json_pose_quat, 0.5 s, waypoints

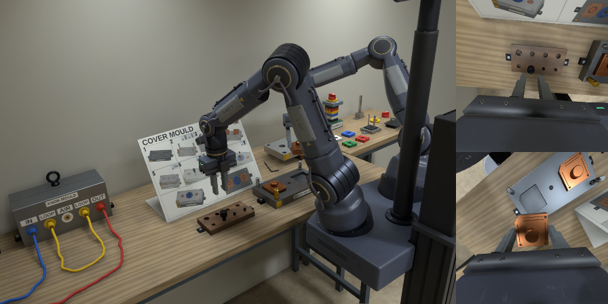R 437 -21 144, -15 8 -99, 47 88 0, 68. L 355 391 133, 0 0 -100, 1 -100 0, 25. Base. Camera -566 901 732, 78 -47 -41, -54 -84 -7
{"right": {"position": [0.437, -0.021, 0.144], "rotation": [0.084, -0.240, -0.967, -0.019], "gripper": 0.068}, "left": {"position": [0.355, 0.391, 0.133], "rotation": [0.002, 1.000, 0.005, 0.001], "gripper": 0.025}, "base": [0.000, 0.000, 0.000]}

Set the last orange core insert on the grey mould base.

{"right": {"position": [0.384, 0.012, 0.098], "rotation": [0.087, 0.003, -0.996, -0.001], "gripper": 0.058}}
